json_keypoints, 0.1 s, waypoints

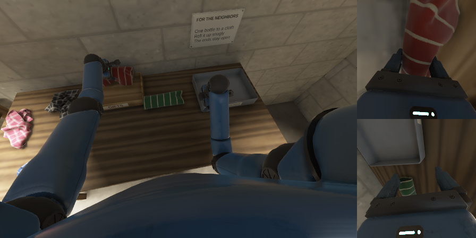R 507 -234 129, 34 0 -94, -94 1 -34, 93. L 848 276 106, 57 0 -82, -82 0 -57, 67. Base. Camera 96 -12 745, 47 -9 -88, -19 -98 0
{"right": {"points": [466.0, -234.0, 241.9, 559.8, -234.7, 148.0, 453.3, -233.7, 109.8]}, "left": {"points": [779.3, 276.7, 204.5, 812.3, 276.6, 81.2, 883.9, 276.2, 131.3]}, "base": [0.0, 0.0, 0.000]}

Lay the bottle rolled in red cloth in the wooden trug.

{"right": {"points": [466.0, -233.4, 242.7, 559.9, -234.1, 149.0, 453.4, -233.1, 110.6]}, "left": {"points": [769.6, 276.8, 189.1, 805.0, 277.1, 67.8, 870.6, 276.6, 113.1]}, "base": [-0.2, 0.2, 0.000]}
